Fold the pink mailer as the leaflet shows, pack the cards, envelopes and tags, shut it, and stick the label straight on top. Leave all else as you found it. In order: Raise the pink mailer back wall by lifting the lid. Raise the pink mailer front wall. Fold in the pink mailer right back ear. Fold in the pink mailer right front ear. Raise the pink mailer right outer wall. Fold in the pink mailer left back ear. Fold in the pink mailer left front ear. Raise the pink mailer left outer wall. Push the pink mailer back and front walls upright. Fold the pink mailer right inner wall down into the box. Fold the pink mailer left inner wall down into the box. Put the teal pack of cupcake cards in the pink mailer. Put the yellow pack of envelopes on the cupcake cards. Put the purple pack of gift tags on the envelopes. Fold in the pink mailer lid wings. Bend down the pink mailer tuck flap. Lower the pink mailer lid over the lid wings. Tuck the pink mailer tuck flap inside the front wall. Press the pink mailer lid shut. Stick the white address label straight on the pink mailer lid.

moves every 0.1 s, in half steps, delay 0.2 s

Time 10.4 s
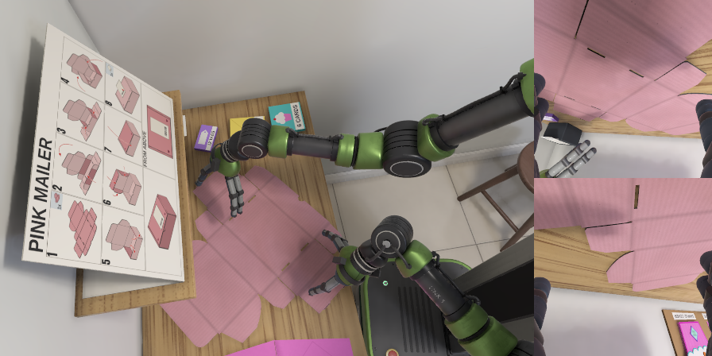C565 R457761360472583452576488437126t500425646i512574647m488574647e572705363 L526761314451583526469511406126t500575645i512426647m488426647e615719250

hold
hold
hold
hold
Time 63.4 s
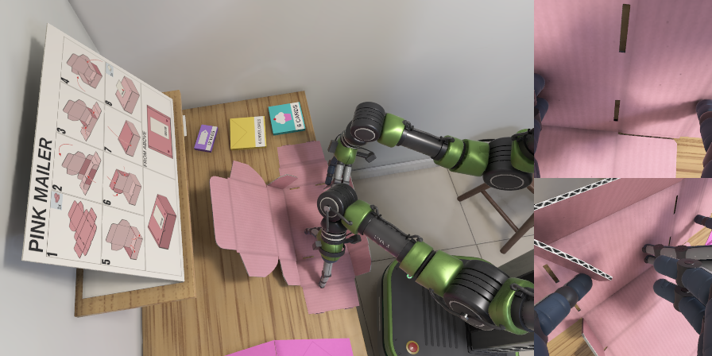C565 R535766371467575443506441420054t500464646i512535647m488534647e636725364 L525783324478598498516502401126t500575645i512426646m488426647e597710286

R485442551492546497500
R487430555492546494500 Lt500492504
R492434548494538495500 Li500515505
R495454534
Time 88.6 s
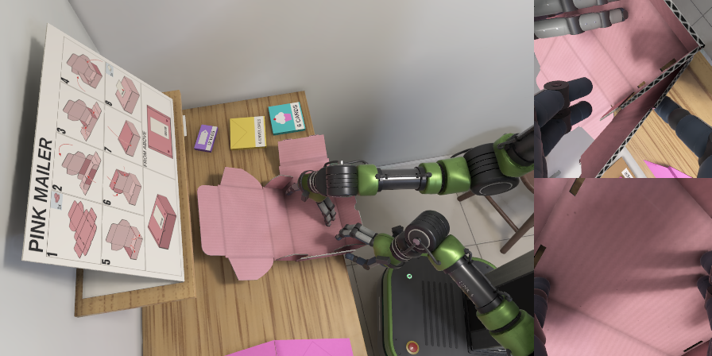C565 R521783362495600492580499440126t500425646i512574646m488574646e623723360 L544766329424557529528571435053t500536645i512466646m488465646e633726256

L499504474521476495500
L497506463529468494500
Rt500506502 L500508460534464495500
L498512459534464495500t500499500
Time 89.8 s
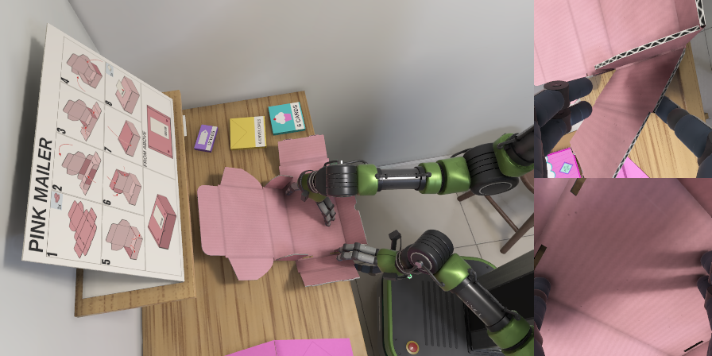C565 R521783362495600492580499440126t500425645i512574647m488574646e623723360 L547770317417552518549585480052t500535645i512466646m488465646e642726245

hold
hold
L500500500
Ri500484504
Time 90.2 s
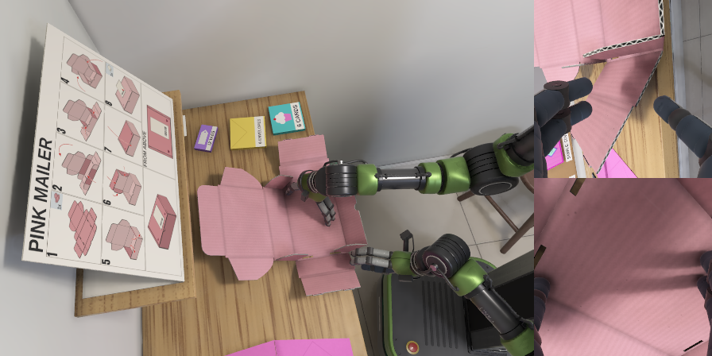C565 R521783362496600492580498440126t500425645i512574647m488574646e623723360 L553770317416551516550586489054t500536645i512466646m488465646e644725242

hold
hold
L499500502
Rt500506503
hold
L499500502
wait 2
L492490494507496490500t500508500i500491500m500491500
Ri500484505 L486478489514492481500t500517500i500483500m500483500
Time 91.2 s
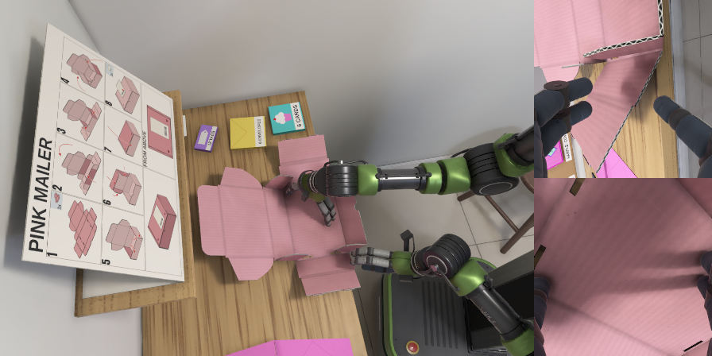C565 R521783362495600492580499440126t500425646i512574646m488574646e623723360 L553770317416551516550586489054t500536645i512466646m488465646e644725242

L480466487523490472500t500524500i500475500m500476500
L477460488527490470500t500527500i500472500m500473500
L476458489531492471500t500522501i500475500m500475500
L473458490533492472500
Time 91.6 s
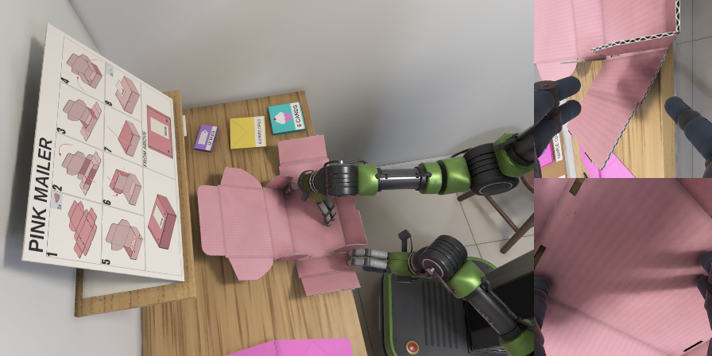C565 R521783362495600492580499440126t500425646i512574646m488574646e623723360 L551767315420558517559581497090t500554646i512447647m488447647e644726244

L469464492532494474500t500509499
L465470494532494474500t500504499i500498500
L459478495533494475500
L452486494533492475500
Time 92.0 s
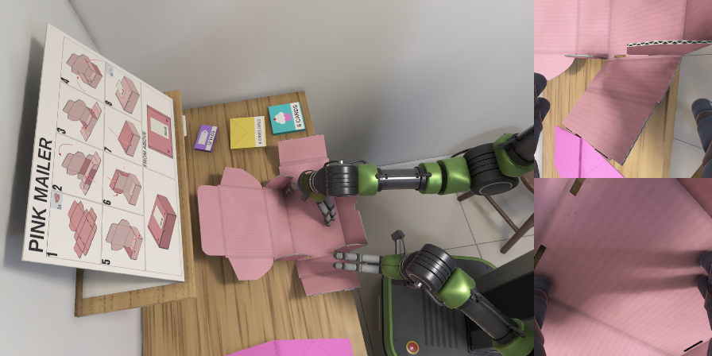C565 R521783362495600492580499440126t500425646i512574646m488574646e623723360 L547761314429566525570570512126t500573646i512426647m488426647e642726248

L446496495535492476500
L439504495533492475500
L435512497533492475500
L432518497533494475500
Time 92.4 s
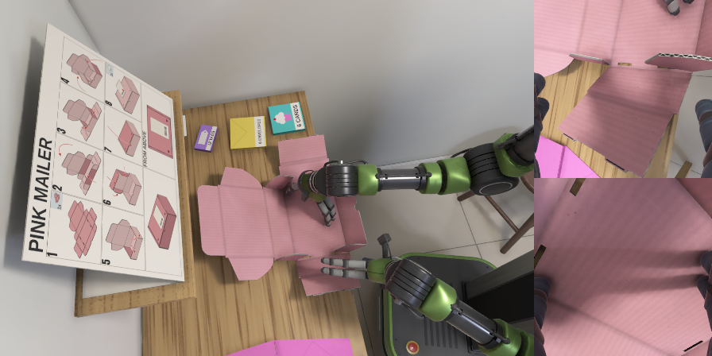C565 R521783362495600492580499440126t500425646i512574646m488574646e623723360 L540759313437570534578557526126t500575646i512426647m488426647e636726252

L432520497533494475500
Rt500506502 L434520498535496473500
L439518502535496473500
L443516503535498473500
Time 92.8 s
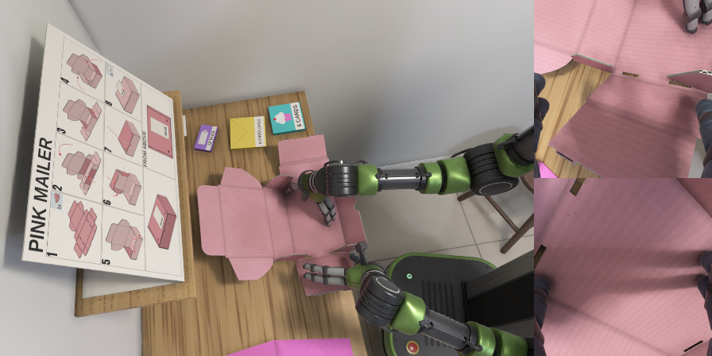C565 R521783362495600492580499440126t500425646i512574646m488574646e623723360 L530762313446571545584540538126t500575646i512426647m488426647e625725255

L451512506535498476500
L456510505535498476500
L464506508535498476500
L471504509533498475500
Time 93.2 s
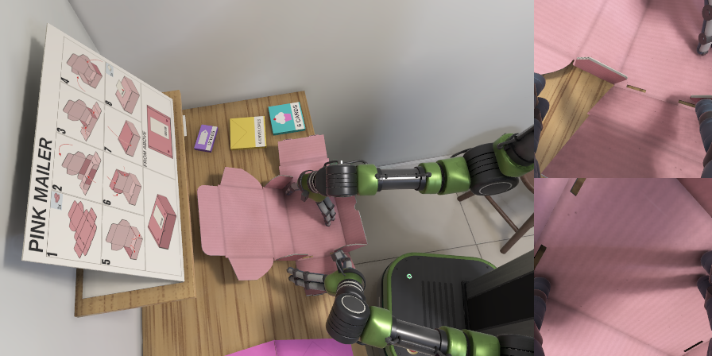C565 R521783362495600492580499440126t500425645i512574646m488574646e623723360 L522764314455569557587520544126t500575646i512426647m488426647e614723256

L477502511533498472500
Ri500484506 L480500510533496472500
L484500511531494471500
L488502509531494471500
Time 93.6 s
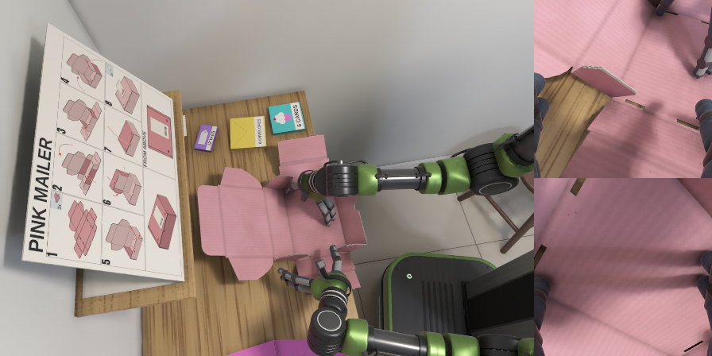C565 R521783362495600492580499440126t500425645i512574646m488574646e623723360 L518765316464563569588500547126t500575646i512426647m488426647e606721256

L491502508530494470500
L494500508530492470500
L495500506528490469500
Rt500505502i500484504 L494500505526490472500
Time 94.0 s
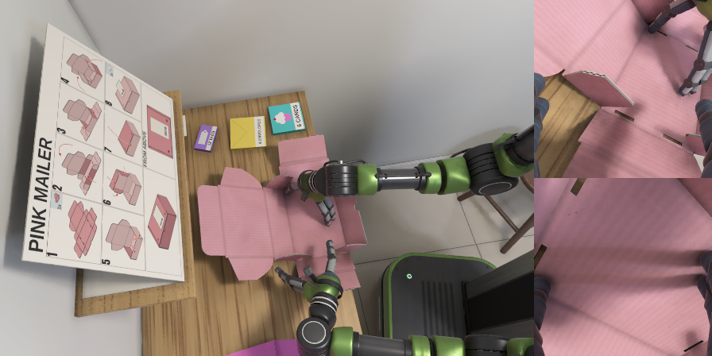C565 R521783362496600492580499440126t500425645i512574647m488574646e623723360 L516765318471556577585478548126t500575646i512426647m488426647e600718256

L496500505518494479500
L498500503511496488500
hold
hold
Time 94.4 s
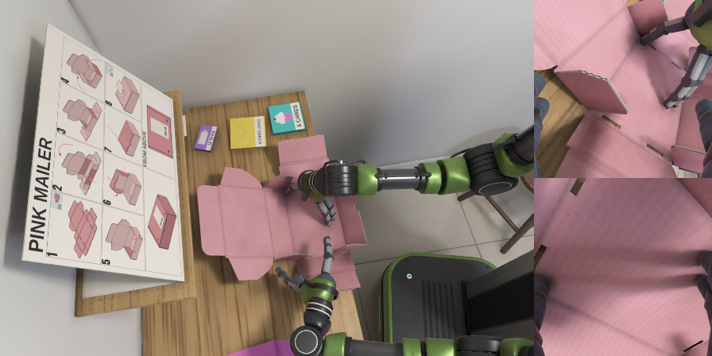C565 R521783362496600492580499440126t500425645i512574647m488574646e623723360 L515765319475550583578460547126t500575646i512426647m488426647e597717255

L500500500
Rt500505503
hold
Lt500505498i500495498m500495498
Lt500514492i500486492m500486492
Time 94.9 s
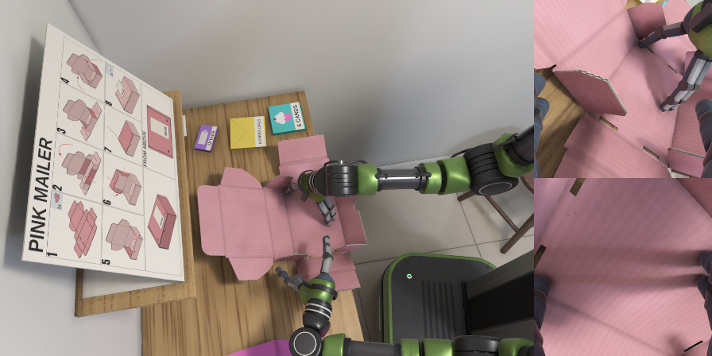C565 R521783362495600492580499440126t500425646i512574647m488574646e623723360 L515765319475549583578458547126t500575646i512426647m488426647e597717255

Lt500523486i500477486m500477486
Lt500524484i500476484m500476484
Lt500517487
Rt500505501 Li500491493m500491493
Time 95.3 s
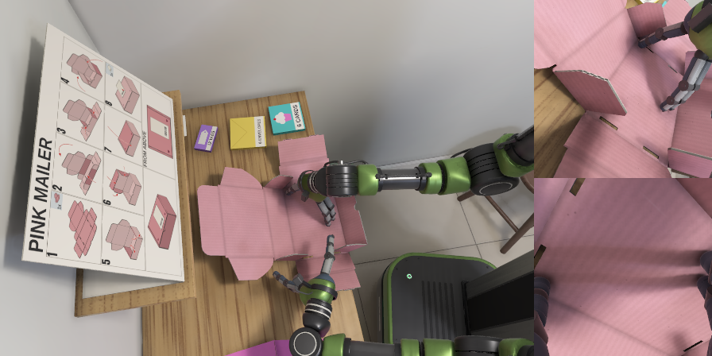C565 R521783362495600492580499440126t500425646i512574647m488574646e623723360 L515765319475549583578459547126t500595634i512407636m488407636e596717255

hold
Lt500501499
L499502504m500499499
Rt500506502 L496516522501500498500
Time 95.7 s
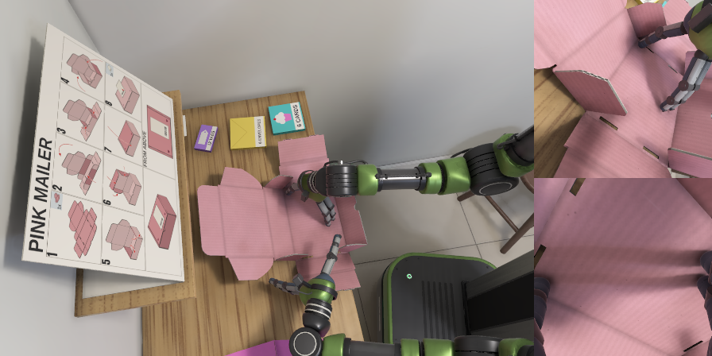C565 R521783362496600492580499440126t500425645i512574647m488574646e623723360 L515765319475549583578459547126t500603627i512398629m488398629e596717255

L490530544502502497500
Ri500485505 L488536563
L486534572501504498500
L495524571502504501500
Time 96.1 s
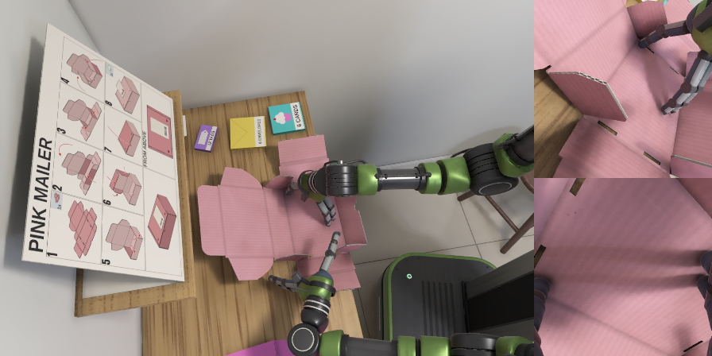C565 R521783362496600492580499440126t500425645i512574647m488574646e623723360 L514768324476549584577457547126t500603627i512398629m488398629e592714258

L504516562504508505500
L519506541506512509500
Rt500505503 L529500521508516513500
L538496506509518514500i500504503
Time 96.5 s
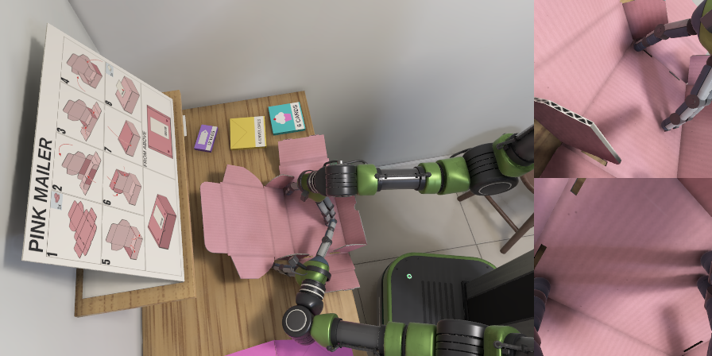C565 R521783362496600492580498439126t500425645i512574647m488574646e623723360 L514772333478547586579457544126t500603627i512395626m488398629e586710262

L542496497511520516500i500504503
L544498490511522516500i500505504
L547500490510524517500
Ri500486504 L545500486510524517500
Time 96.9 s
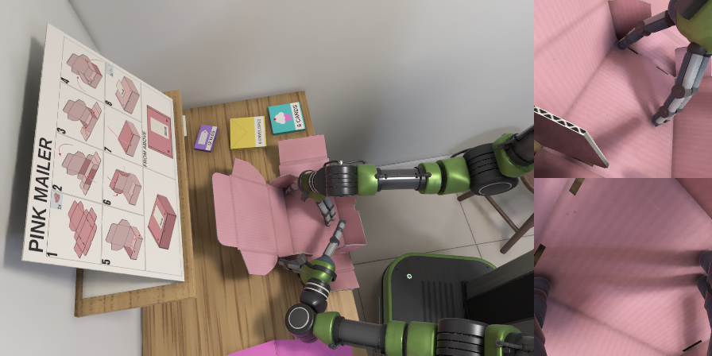C565 R521783362496600492580499439126t500424646i512573647m488574646e623723360 L520771333482541590586462534126t500603627i512398628m488398629e587711262

L546502484509526519500
Rt500506502 L545502483509526519500
Ri500486504 L541504481509526522500t500496503i500501501m500503503
L529512477504524528500i500503502m500503502
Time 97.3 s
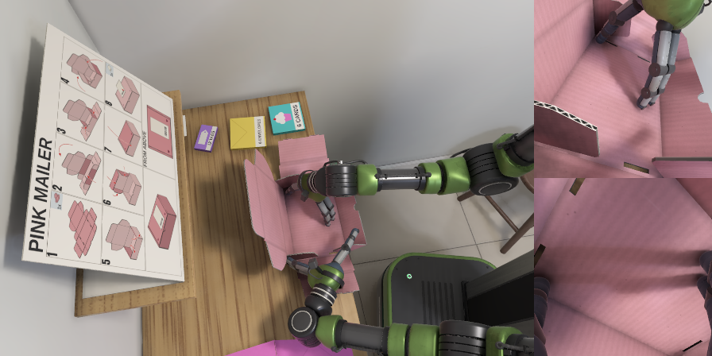C565 R521783362495600492580499439126t500425646i512573647m488574646e623723360 L527771331490535593593470521126t500603627i512398629m488398629e588712261

Ri500486504 L516520475498524536500t500496503i500504503m500503502
L505530476495520544500t500498502m500503502
L499536482492514548500t500497502i500504503m500503502
Rt500506502 L495542486490508550500i500504503
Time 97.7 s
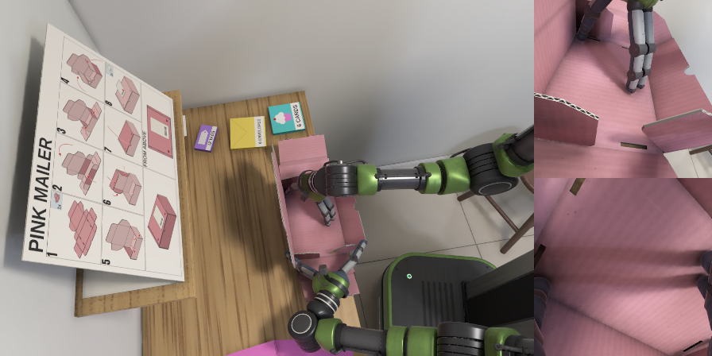C565 R521783362495600492580499439126t500425645i512574647m488574646e623723360 L530773327496533594599486509126t500599630i512400630m488401631e586711260

L494544491490504550500
L494536498493500540500t500498501i500504502m500502501
L495524506496494529500t500498502i500504503m500503502
L495514514498490516500t500498502i500504503
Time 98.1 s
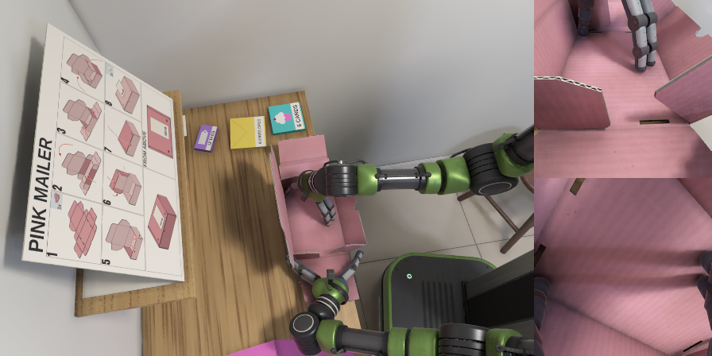C565 R521783362495600492580499439126t500425645i512574647m488574646e623723360 L529780325490535593599512506126t500596632i512402632m488403632e589713260

L493506520501486508500t500498502i500504503m500503502
Ri500487504 L492502524503484502500t500498501
L494498528504484498500i500505503
Rt500506503 L497494525503488492500
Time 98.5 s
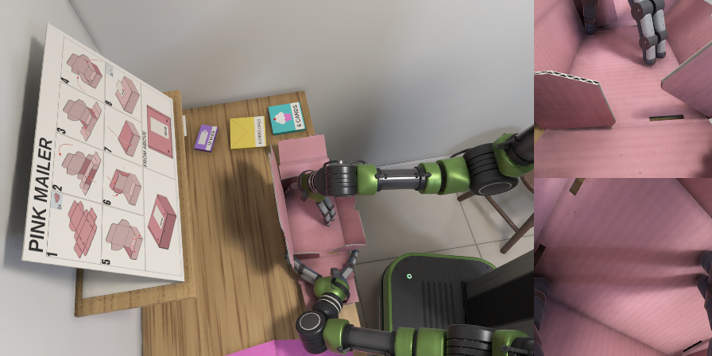C565 R521783362496600492580499439126t500425645i512574647m488574646e623723360 L528781327482534592597519512126t500595633i512403632m488406634e593715260

L499488519502492487500t500497502i500504503
L499484514502496484500i500503502
Rt500507503 L499482512503498482500t500495503
L498480509503498482500
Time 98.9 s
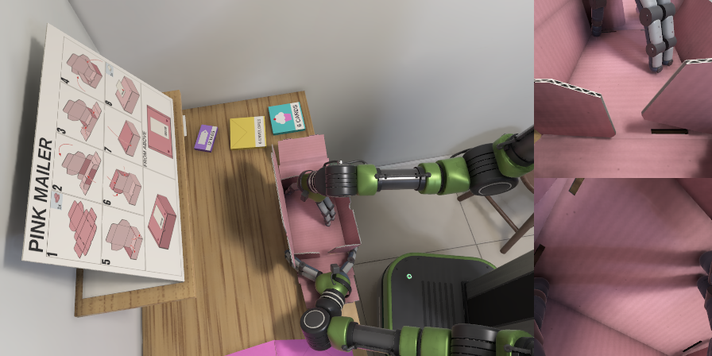C565 R521783362496600492580499440126t500424645i512573647m488574646e623723360 L528781329479534592598514517126t500596632i512403632m488407635e595716260

L497478508504498481500t500495503
Ri500488505 L498476506503498480500
L496476505503500480500t500497502
L496482505502500484500t500495503i500504502m500503501
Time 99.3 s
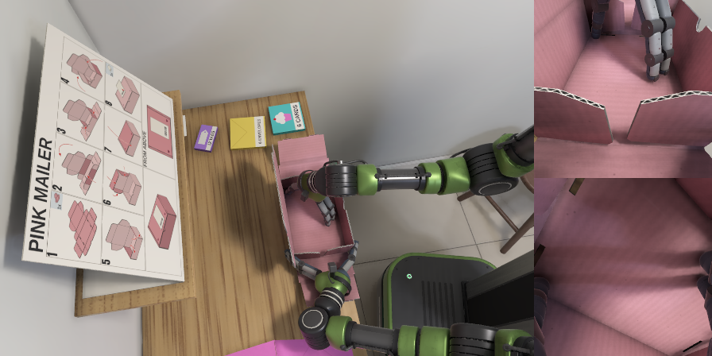C565 R521783362496600492580499440126t500425646i512573647m488574646e623723360 L528778330482534592598505518126t500594633i512404633m488407635e594715260

Ri500488504 L498488503
hold
Lt500496503i500504503m500503502
Li500503502
